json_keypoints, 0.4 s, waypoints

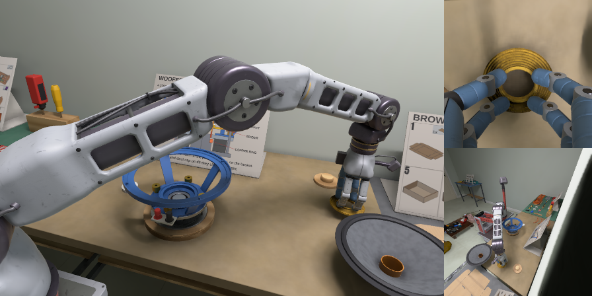R 795 -595 42, 0 0 -100, -100 1 0, 27, tips 19 -20 146, 18 23 146, -18 19 146, -18 -18 146. Base. Camera 108 -412 488, 87 22 -45, 26 -96 5
{"arm": {"points": [794.9, -595.6, 162.1, 818.4, -595.6, 42.1, 771.2, -594.9, 42.2], "thumb": [19.1, -19.9, 146.4], "index": [18.4, 23.3, 146.1], "middle": [-18.4, 18.8, 146.3], "ring": [-18.4, -18.4, 146.5]}, "base": [0.0, 0.0, 0.000]}

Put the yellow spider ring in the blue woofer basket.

{"arm": {"points": [769.2, -526.6, 199.1, 785.4, -524.3, 79.1, 753.4, -526.8, 79.0], "thumb": [18.2, -14.5, 144.8], "index": [18.4, 15.6, 144.0], "middle": [-18.4, 9.2, 143.4], "ring": [-18.4, -10.2, 143.5]}, "base": [0.0, 0.2, 0.000]}
